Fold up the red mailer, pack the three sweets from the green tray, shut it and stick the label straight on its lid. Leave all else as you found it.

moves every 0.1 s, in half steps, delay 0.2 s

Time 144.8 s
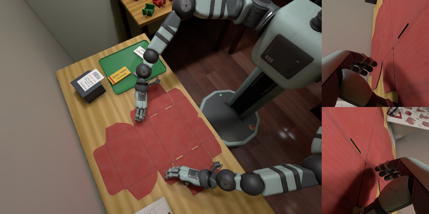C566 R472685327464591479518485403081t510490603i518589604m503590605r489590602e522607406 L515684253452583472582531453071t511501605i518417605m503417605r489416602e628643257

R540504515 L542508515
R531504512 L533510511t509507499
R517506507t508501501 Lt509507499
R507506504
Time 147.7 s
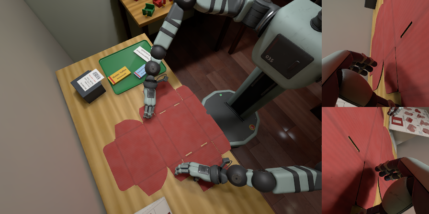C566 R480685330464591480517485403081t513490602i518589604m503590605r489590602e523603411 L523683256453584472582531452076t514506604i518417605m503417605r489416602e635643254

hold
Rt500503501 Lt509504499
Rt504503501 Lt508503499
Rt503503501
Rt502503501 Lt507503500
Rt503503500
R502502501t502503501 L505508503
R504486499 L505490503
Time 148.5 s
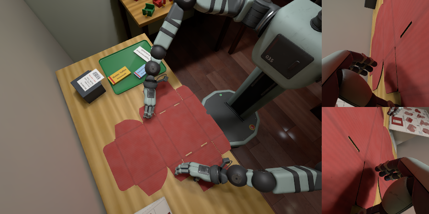C566 R480685330464591480517485403081t513491602i518589604m503590605r489590602e523603411 L523684256453584473582531453075t513505604i518417605m503417605r489416602e635643254

R507468494501500498500t500503501 L507468508t504501500i500503500m500501500e503496497
R521466485506496492500t500499501 L523462535509502502500t498495500i500506500m500505500r500504500
R541478475508492485500t498497500 L545476568518506503500t495490500i500509500m500508500r500508500
R551490468511492482500t499497500 L555488586522508504500t496487500i500506500m500510500r500510500
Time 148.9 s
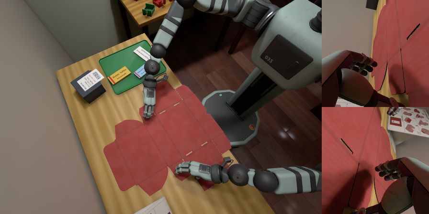C566 R482681329467593481518487403081t514493603i518589604m503590605r489590602e524600410 L525679260453585475582532453074t517506605i518420605m503419605r489417602e637642253

R552498465513492481500t501498500 L556496590523510501500t498490500i500506500m500505500r500509500e544518499
R550502466513492481500 L556498590523510501500t499496500i500504500m500505500r500504500e540520502
R549502469513490481500t500499500 L557500592521510502500t499498500m500501500r500503500e540518502
R549502469513490481500t499500500 L557500593521510502500t500489499i500507500m500504499e537516504
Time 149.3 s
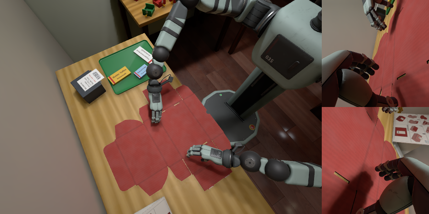C566 R493680321482598488523493403081t514489603i518589604m503590605r489590602e524597402 L537678279451587493579541454053t513493605i518428605m503427605r490427602e648645252

R551502468512492484500 L555498594523510501500t500499500i500501500m500501500e535516504
R547504469510492484500 L555498592523510501500e531518507
R541508475510492484500 L556500590521510502500t500504500e530518510
R526514484507496489500 L554502590521510502500e528520510
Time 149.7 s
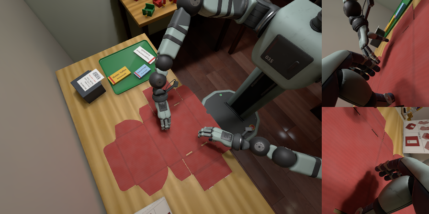C566 R503681314495600497529498404081t513489603i518589604m503590605r489590602e525597393 L550677300450586512575549456047t513490605i518431605m503429605r490429602e656649253

R513518494 L551504587521510502500e524522511
R504522501 L538524564515508502500e519526515
R501522502500498500500 L521544534507504502500e514530519
R501514502 L503554510502502501500e505528517
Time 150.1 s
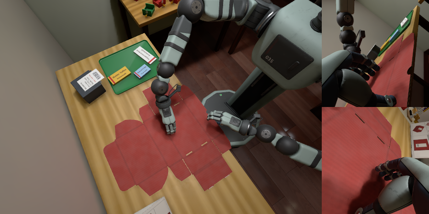C566 R507685312500600500530500405081t513489603i518589604m503590605r489590602e526600389 L561679317450582527571557459050t513492604i518430605m503429605r490429602e662654255

L488552495e493522512
L475534485e481514508
L467512481e476506503
L477500486
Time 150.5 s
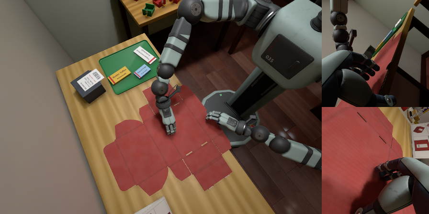C566 R507686312500600499531499405081t513489603i518589604m504589605r489590602e525601389 L559689317450582529571558459050t513492604i518430605m503429605r490429602e661658258

hold
Rm500501501 L497498497500500500500t497497500
Lt496497500
hold
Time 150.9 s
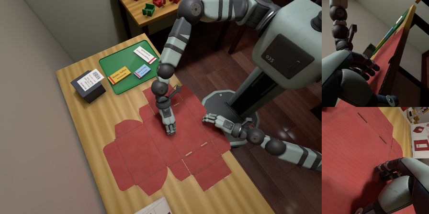C566 R507686312500600498531499405081t513489603i518589604m503589605r489590602e525601389 L556689316450582529571558459052t515494604i518430605m503429605r490429602e660658258

Rm501501501 Lt495496500
hold
Lt494495500
hold
Lt495495500
Lt495495500
Lt495494500
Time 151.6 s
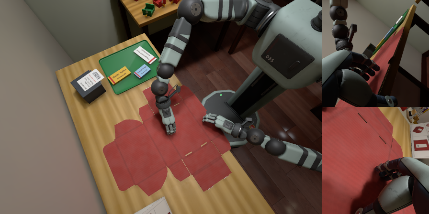C566 R507686312500600498531498405081t513489603i518589604m503590605r489590602e525601389 L556689316450582529571557459051t513493604i518430605m503429605r490429602e660659258

Rm502501501
hold
hold
R503510503m502500500
Lt497495500
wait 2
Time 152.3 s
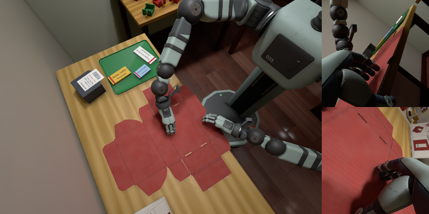C566 R507686312500600498531498405081t513489603i518589604m503590605r489590602e525602389 L556689316450582529571558459050t512492604i518430605m503429605r490429602e660659258

Lt497495501
hold
Lt498495500
Lt498494500
hold
Rm502500501
hold
hold
Lt498494499
hold
Lt498495499
hold
hold
hold
Rm502499500 Lt497497500
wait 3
Lt497497500
Rm502499501
Lt497497501
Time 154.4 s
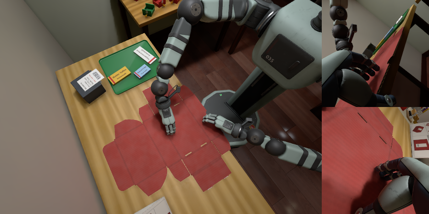C566 R507686312500600498531498405081t513489603i518589604m503590605r489590602e525602389 L556689316450582529571557459049t513492604i518430605m503429605r490429602e660658258

hold
hold
Lt497496500
hold
Rm502499501 Lt497495500
hold
Lt497495499
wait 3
Lt497496500
Rm502499502
R504512505 L496490499
R504518505 L494470500
R504526505m502499501 L491450498
L482438495500500500500
L470434492e467480487
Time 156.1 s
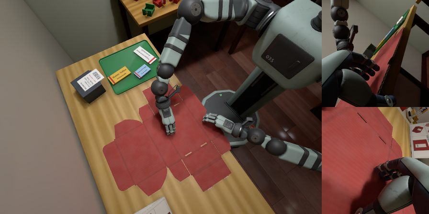C566 R507686312500600497531497405081t513489603i518589604m504589606r489590602e525602389 L556686316450582529571557459050t513492604i518430605m503429605r490429602e659656257

L458438485e459482489
Rt500502501 L449448482500500500500t499497500i500503500m500503500r500502500e453482491
Rm501501501 L443464476t500497500i500501500m500501500r500506500e451486496
Rt500503501 L441482470t501486500i500507500m500503500r500506500
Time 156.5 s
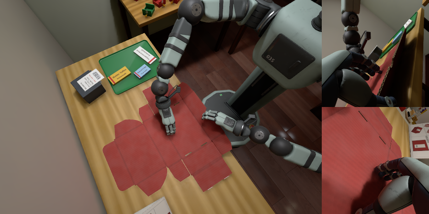C566 R507686311499600497531497405081t513488603i518589604m504588606r489590602e525602389 L550674313450582528571557459051t512494604i518430605m503429605r490429602e651652255

Rm501501500 L440496466t501471495i499514498m500506498
L442508465t501456488i499522495m500511497r500501500
Rm500501501 L452518471t501458486i499520495m500512497
Rt499503501 L466522479t495513502i501490502m500498501
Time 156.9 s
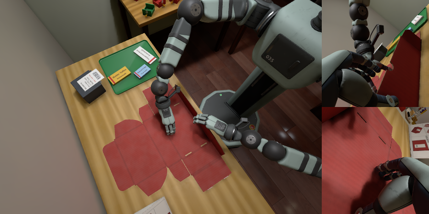C566 R507686311500600497531497405081t513489603i518589604m504589605r489590602e525602389 L538671308451582529571557459033t517484604i517440604m504434604r490435602e642651255

L484514488t494533508
Lt494538509
L502508499t495534503m500497501
Lt496533501
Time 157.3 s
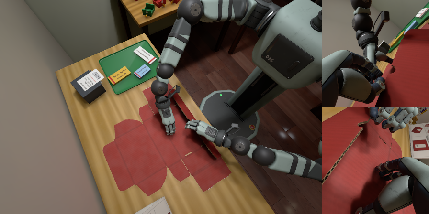C566 R507686312500600497531497405081t513490603i518589604m504590605r489590602e525602389 L532673304450581529570558459021t514470601i518437605m503436605r490434602e639651256

Lt496531499
Lt495526498
Lt495524498
Lt493517498
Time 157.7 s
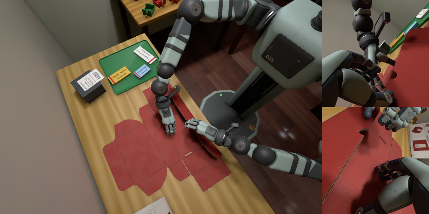C566 R507686312500600497531497405081t512490603i518589604m503590605r489590602e525602389 L532673305450581529570558459042t515489604i518434605m503434605r490434602e639651256

Rt500501500m500499502 Lt492512498
Lt491508498
Lt490504498
Lt490501499
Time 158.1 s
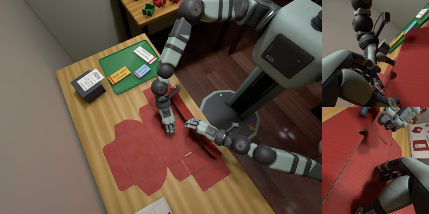C566 R507686312500600497531497405081t512490603i518589604m503590605r489590602e525602389 L532673305450582529571558459051t516498604i518434605m503434605r490434602e639651256

Lt490498499
Lt490496499
Rt501502500m501499501 Lt489494498
Lt489494499
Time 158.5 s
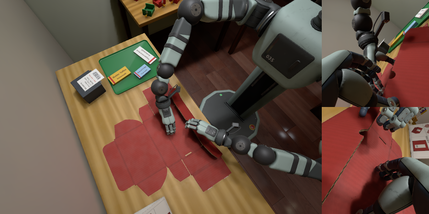C566 R507686312500600497531497405081t512489603i518589604m503590605r489590602e525603389 L533673305451582529571557459049t516496604i518434605m503434605r490434602e639651256

Lt488493499
Lt488492499
Rt501503501 Lt488491499
Rt502504501 Lt488491499
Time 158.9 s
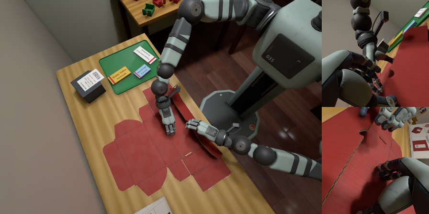C566 R507686312500600497531497405081t512489602i518589604m503590605r489590602e525603389 L533674305451582529572557459046t515493603i518434605m503434605r490434602e639651256

Rt502505502 Lt489491499
Rt502506502m501499502 Lt489491499
Rt502507502 Lt489491498
Rt502508502
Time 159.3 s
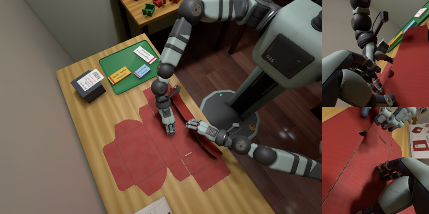C566 R507686312499600497531497405081t513489603i518589604m503590605r489590602e525602389 L533674305451582529572557459041t513488603i518434605m503434605r490434602e639651256

Lt491493499
Lt492496499
Rt501505501m501498501 Lt493497500
Rt501504500 Lt493498500
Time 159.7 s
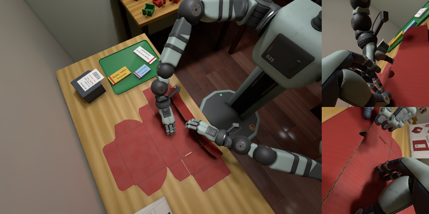C566 R507686312499600497531497405081t513491603i518589604m503591605r489590602e525602389 L533674305451582529571557459036t510483603i518434605m503434605r490434602e639651256

Rt501503500 Lt493499500
Rm501497501 Lt496499500i500501500m500501500r500501500
L499502498498488494500t501499501
L504498501494476487500t502495500i499504500m500502500e500500500
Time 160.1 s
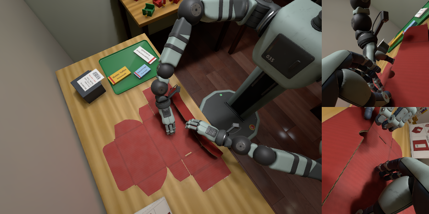C566 R507686312499600497531498405081t513491603i518589604m504591605r489590602e525602389 L533674304451582529571557459036t510483604i518434605m503434605r490434602e639651256

L508496506493470483500t502504501i500501500r500501500
L511494509494470481500t501502501i500501500r500501500
Rm500498502 L513492509494470479500i500502500m500504500r500504500
L514494506496468478500t500496500i500503500m500501500
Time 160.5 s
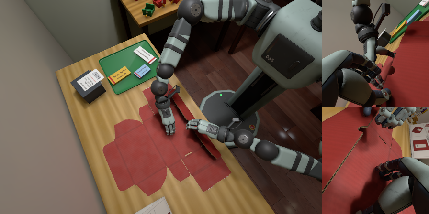C566 R506686312500600497531498405081t514490603i518589604m504590605r489590602e525602389 L534673305455588517583548471031t513481604i518437605m504436605r490435602e637649256

Rm499497502 L514498506496470478500t500489497i500507499m500503499e456482507
Rt499504500 L516500506497470478500t499500500i500501500m500501500e447480512
L517500507499470477500t498503500
L515502508501472477500t498506501
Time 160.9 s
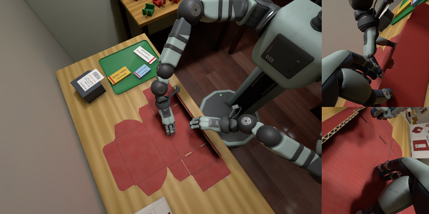C566 R506686312500600497531497405081t514490603i518589604m504590605r489590602e525602389 L538673306468595505594532489025t514477604i518441605m504438605r490439602e628645257

R504504505 L514506506501472477500t498505500e432438518
R504482505506502498500t499507503i499495501r500499500 L514506506501472477500t499502500i500501500m500501500r500502500e434422522
R494464508506510492500t500504502i499494501m501494500r500496500 L515506508502474479500t500498500m500501500r500503500e444420521
R484454511506520484500t500502502r500495500 L517508514501476483500t501488498i500505499m500502499r500505500e454428520
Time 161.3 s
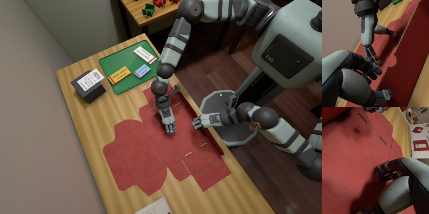C566 R507686312500600498531498405081t513493602i518589604m503591605r489590602e525602389 L542674307482598500598518508030t513482605i518440605m504439605r490439602e617637260

R479462515506526477500r500495500 L513510515501482489500t502478494i500511497m500505498r500503500e467442522
R479476513505528475500t500499500m500498499 L508510512502488493500t503471489i499516495m500508497r500503500e480464516
R477486513505528475500 L505512511502490493500t503473488i499515495m500508498r500502500e481482512
R476488511504528478500m500499500 L505512511503492495500i499510496m500506498e486486515
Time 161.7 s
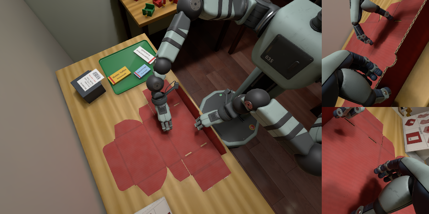C566 R503678314514599501516499401076t513496605i517583605m504584605r490584602e525600392 L545676309496600499597504525012t513470602i518447604m504443604r490444602e606620265

R477490513504528478500 L505508509501494498500t502483491i500513495m500504499e488484510
R479492515506526477500 L504508507501498498500e493488504
R477492515505526475500 L502508506t503481489i500518493m500506499r500503500e496492501
R477490513503528476500 L500508506501500498500t504480489r500505500e497498503
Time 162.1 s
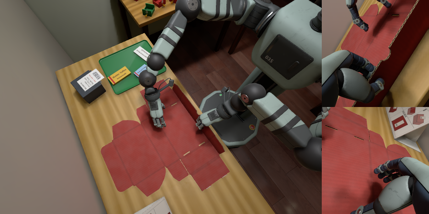C566 R499675317531595499495501400075t513495605i517583605m504583605r490584602e524603395 L546677310499600499595502531000t513461599i517450603m504450602r490445602e604616268

R477492513504528478500 Lt504479488i500519493m500506499r500505500e497498503
R477492513504526478500 L502510506t504477487i501519492r500504500e499494502
R477492515506526477500 Lr500503500e499496502
R477490515505528475500 Lt504475485i499519491m501505498r500503500
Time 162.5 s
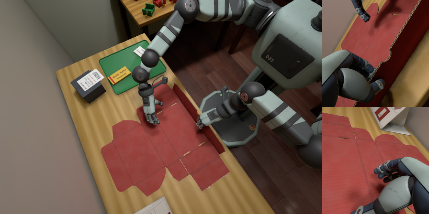C566 R494673320547588494475507403075t513495605i517583605m504583605r490584602e523606396 L545677310499600499595501532000t513462600i516451603m503453602r490450603e604613268

R477488513503528476500
R477494515503526476500
R478494517504526478500
R478492517506528477500
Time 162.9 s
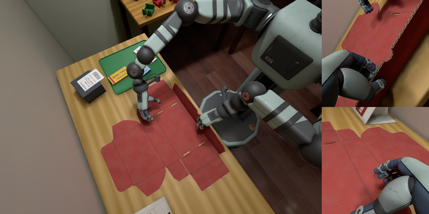C566 R490671322560578486458516411075t513495605i517583605m504583605r490584602e522610397 L546677310499600499595501532000t514463601i519452603m504453602r490453603e604612268

R478492517506528477500
R479492515503526476500
R479492515503526476500
R478492517504526478500
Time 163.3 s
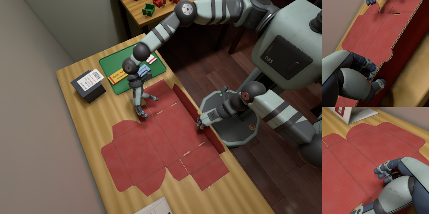C566 R485669325568569476446526420075t513495605i517583605m504583605r490584602e522611398 L546677310499600499595501532000t514463601i519452604m504453602r490453602e604612268

R480492516506528477500
R480492516505528475500
R480492516503526476500
R480492516504526478500
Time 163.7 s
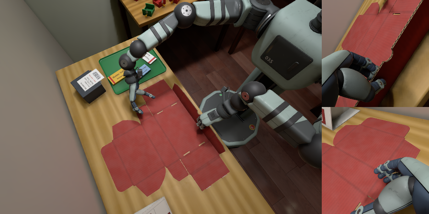C566 R480667328574556462435541435075t513495605i517583605m504583605r490584602e522614399 L546677310499600499595501532000t514463601i519452604m504453602r490453602e604612268

R480492516504528478500
R482490516503528476500
R482492516505526475500
R482492516506526477500e502504485
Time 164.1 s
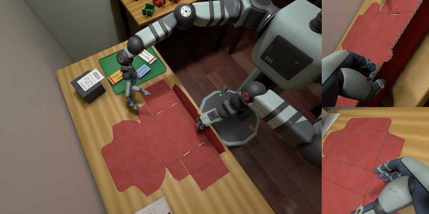C566 R475665331573544447432554450075t513495605i517583605m504583605r490584602e522615400 L546677310499600499595501532000t514463601i519452604m504453602r490453602e604612268

R481492514504526478500e502506485 L500492508
R482492516503528476500e501506489 L500468508e506460505
R484492517505528475500 L502440506505502494500t503474484i497521490m500506498e511422507
R486488517504526478500 L503416503509502489500i497522489r500501500e520402511
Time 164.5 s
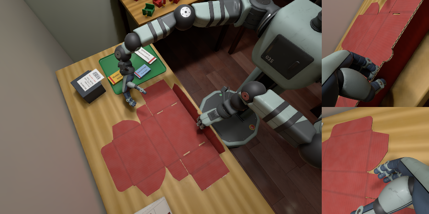C566 R471663333568533434435568466075t513495605i517583605m504583605r490584602e522616398 L545676311500600500595500532000t515462601i520451604m504453603r490453602e604608269

R489492514504526478500 L502408501510502484500e526398517
R489502514506526477500 L502408499511502482500i498523489m500508497r500502500e528402525
R491524511503520482500 L500412500513500481500e530410531
R496546507503514489500 L500412500511500482500e527424534
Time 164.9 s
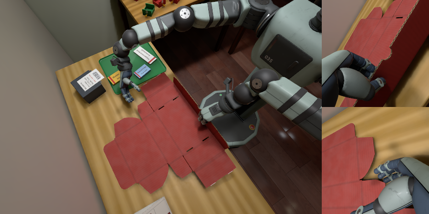C566 R466661336558523422443580481075t513495605i517583605m504583605r490584602e522617397 L545659311509599505595490531000t515461601i517451604m504453603r490454603e609586273

R501552504 L499412498511500482500e518444532
R504544501 L501414498511502482500e515450537
R508526500 L504430499510502484500e508462535
R508508500 L504446501507500489500
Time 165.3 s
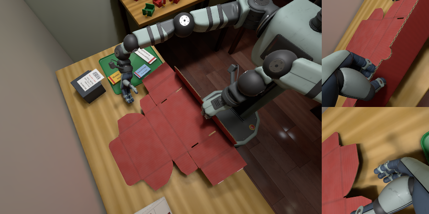C566 R464670338553520418447584487075t513495605i517583605m504583605r490584602e523624395 L545640311523597513592475530000t516462601i519451605m505454604r490455603e614571280

L504468501504500493500
hold
hold
hold
